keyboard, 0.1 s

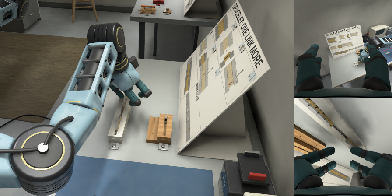R -27 477 631, 25 94 23, -67 0 74, 30, tips 19 -23 109, 19 23 109, -19 23 109, -19 -23 109. L -171 135 838, 89 30 -36, -41 15 -90, 112, tips 19 66 131, 19 -66 131, -19 -66 131, -19 66 131. Base. Camera 527, 2 60 80, 100 -3 0

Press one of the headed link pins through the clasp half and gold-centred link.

R> s1 k1 j1
